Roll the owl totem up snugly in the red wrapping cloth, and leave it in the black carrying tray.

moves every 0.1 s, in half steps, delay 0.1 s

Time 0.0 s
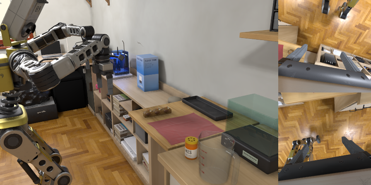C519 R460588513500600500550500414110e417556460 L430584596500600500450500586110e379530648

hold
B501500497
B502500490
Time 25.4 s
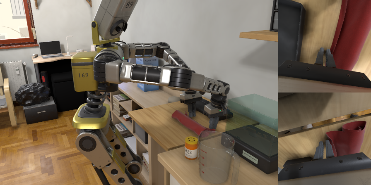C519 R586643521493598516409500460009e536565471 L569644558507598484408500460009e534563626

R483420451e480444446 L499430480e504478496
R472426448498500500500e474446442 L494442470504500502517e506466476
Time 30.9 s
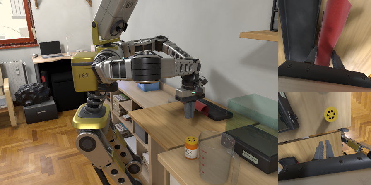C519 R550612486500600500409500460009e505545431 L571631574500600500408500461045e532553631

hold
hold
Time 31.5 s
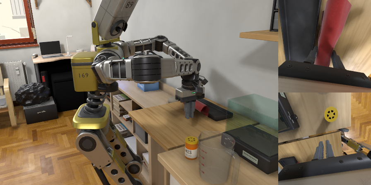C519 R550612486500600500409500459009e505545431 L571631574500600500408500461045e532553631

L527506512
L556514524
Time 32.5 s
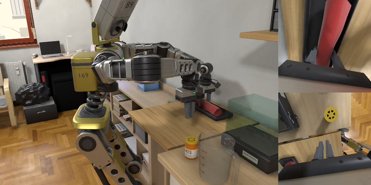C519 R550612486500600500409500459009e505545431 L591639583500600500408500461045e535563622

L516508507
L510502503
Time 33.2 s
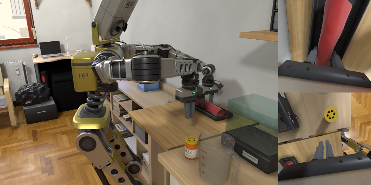C519 R550612486500600500409500460009e505545431 L595641584500600500408500461045e536565620

hold
L500500500
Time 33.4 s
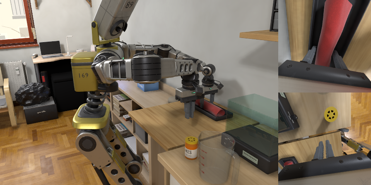C519 R550612486500600500409500460009e505545431 L595641584500600500408500461058e536565620

hold
L500494500
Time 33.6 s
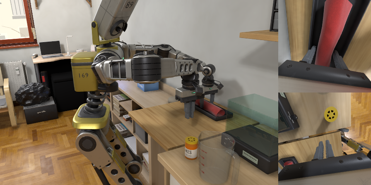C519 R550612486500600500409500460009e505545431 L595641584500600500408500461058e536565620

L496466498
L488436495
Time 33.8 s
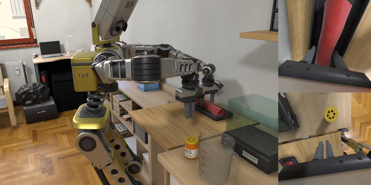C519 R550612486500600500409500460009e505545431 L595640584500600500408500461058e536565620

L475424490
L457428483
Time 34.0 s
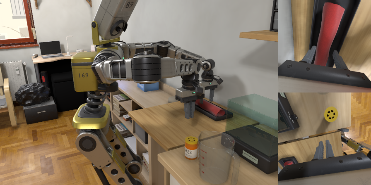C519 R550612486500600500409500460009e505545431 L593632584500600500408500461058e535561622

L442434476
L434438471e486450527
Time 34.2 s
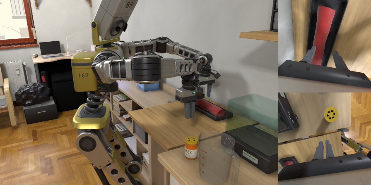C519 R550612486500600500409500459009e505545431 L587624581500600500408500461058e534555626

L430442471
L434446473
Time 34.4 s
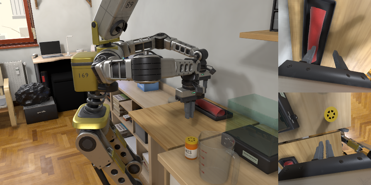C519 R550612486500600500409500460009e505545431 L580617578500600500408500461058e532550629

L459468483
L486490495
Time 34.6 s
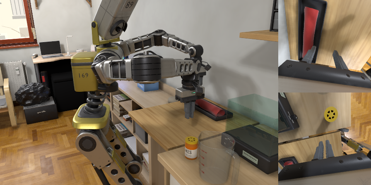C519 R550612486500600500409500460009e505545431 L573612575501600500408501461058e531545632

hold
hold
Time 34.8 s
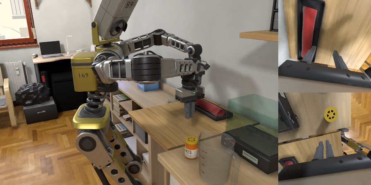C519 R550612486500600500409500460009e505545431 L573611575500600500408500461058e530544632

hold
hold
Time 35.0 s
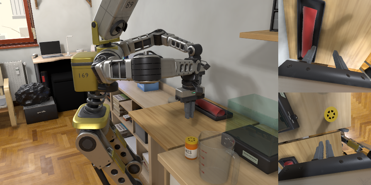C519 R550612486500600500409500460009e505545431 L573611575500600500408500461058e530544632

hold
hold
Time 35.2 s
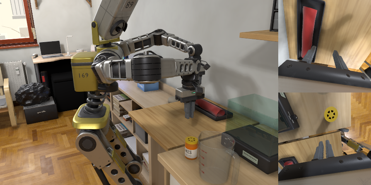C519 R550612486500600500409500459009e505545431 L573611575500600500408500461058e530544632

hold
hold
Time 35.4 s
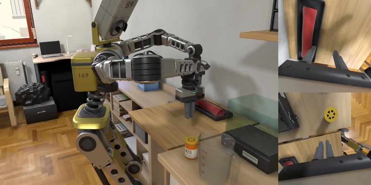C519 R550612486500600500409500459009e505545431 L573611575500600500408500461058e530544632

hold
hold
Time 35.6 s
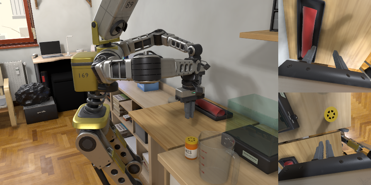C519 R550612486500600500409500459009e505545431 L573611575500600500408500461058e530544632

done
